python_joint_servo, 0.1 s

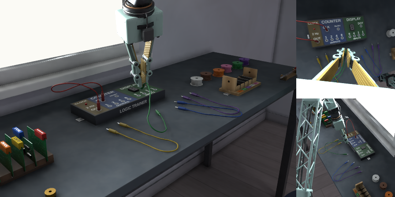R joints 37 51 96 -27 39 -87, 616 -564 135, -21 -20 -96, -94 32 14, 9. Torso joints 224. Camera 1311 154 466, -66 -65 -37, -70 71 -1
arm.servo_j([0.648, 0.884, 1.680, -0.467, 0.686, -1.524])
arm.gripper.move(0.009)
torso.move(0.224)

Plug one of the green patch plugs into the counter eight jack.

arm.servo_j([0.751, 0.906, 1.585, -0.160, 0.756, -1.807])
arm.gripper.move(0.000)
